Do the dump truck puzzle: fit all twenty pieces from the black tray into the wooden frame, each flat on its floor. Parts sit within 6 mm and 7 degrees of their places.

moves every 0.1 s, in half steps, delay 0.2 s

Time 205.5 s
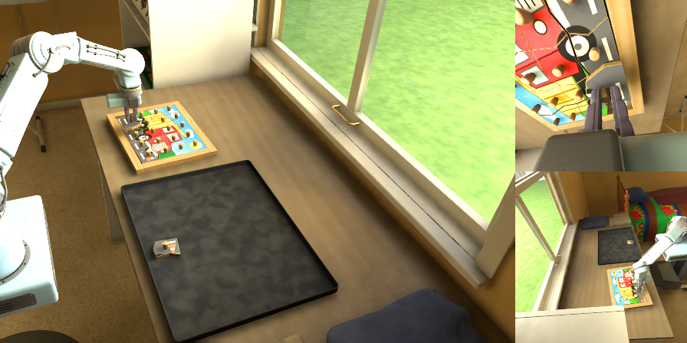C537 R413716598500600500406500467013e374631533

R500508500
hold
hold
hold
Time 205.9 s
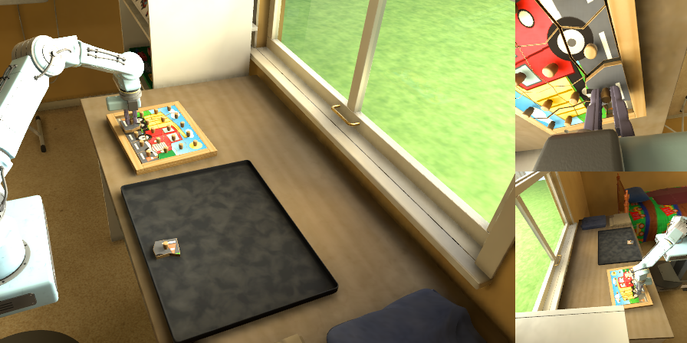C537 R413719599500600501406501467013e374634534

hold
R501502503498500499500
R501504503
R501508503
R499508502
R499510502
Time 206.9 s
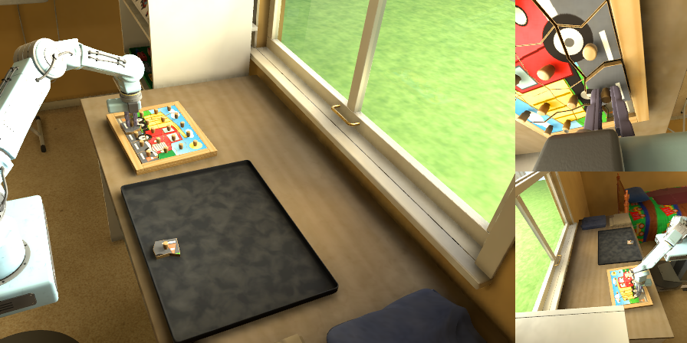C537 R413721599501600500406501467013e374636535

R501506498
hold
hold
R500500500499500502512
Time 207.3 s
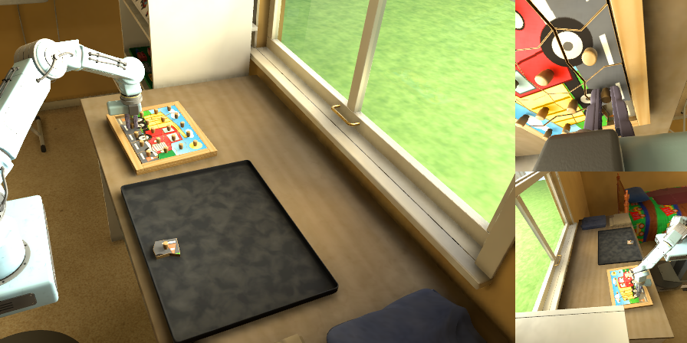C537 R413723599501600500406501467013e374636536

hold
hold
hold
hold
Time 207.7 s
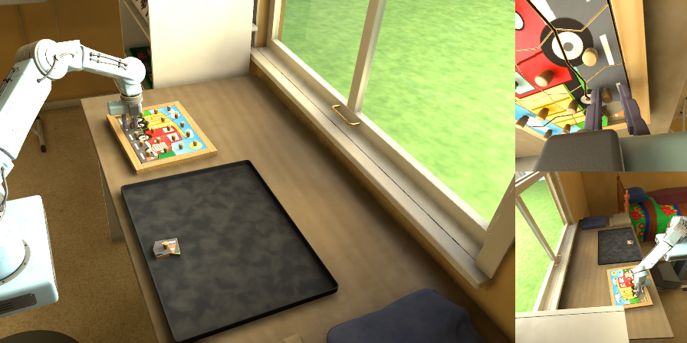C537 R413723599500600500406500467025e375636536

R502496501
R504488501
R504474501
R504464495
R512456468
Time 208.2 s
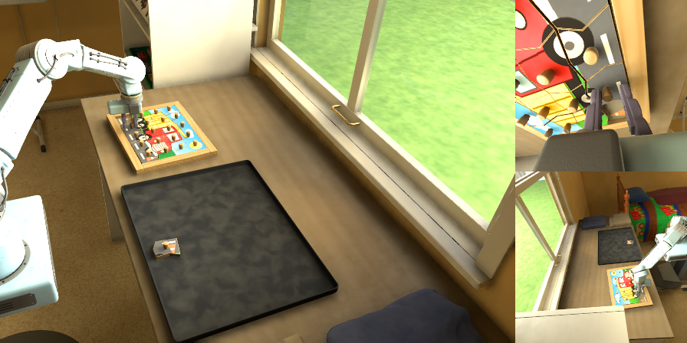C537 R413722599500600500406500467025e375636535

R522458438
R529470417500498500500
R533486405
R536496402
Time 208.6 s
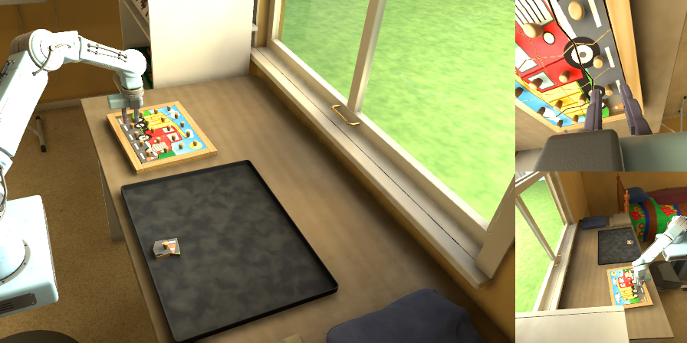C537 R416713592500600500406500467025e375626531

R536498400
R536500402498498499500
R535500404
R536500402
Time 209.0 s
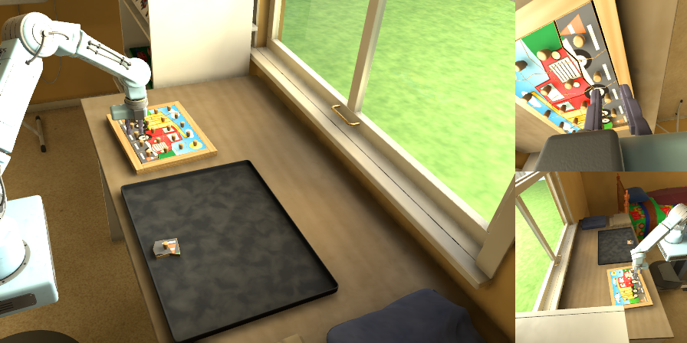C537 R424711571500600500406500466025e377613522

R536500402500500500500
R536500400
R536500402
R535500404499498502500
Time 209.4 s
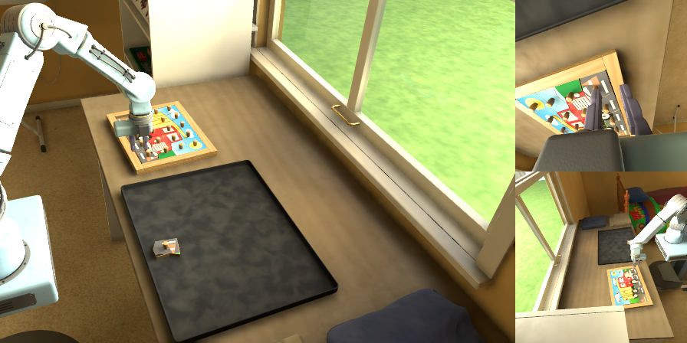C537 R432711549500600500406500465025e383604513

R535500404
R536500402
R536500402
R536500400
